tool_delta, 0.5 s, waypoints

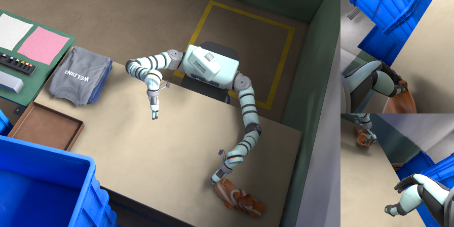R -2 1608 863, 0 100 0, 0 0 -100, 44, tips 13 11 105, 17 68 106, 4 68 105. L 317 1783 550, -5 100 -5, 68 7 73, 1, tips 11 -27 105, 18 -40 105, 3 -41 106. Base. Camera 2671, 4 88 47, 100 -5 0

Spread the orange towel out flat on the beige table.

R500500500500500500501t500500500i500500500m500500500 L536519437500499489499t505468486i497520489m501511493 B500500500
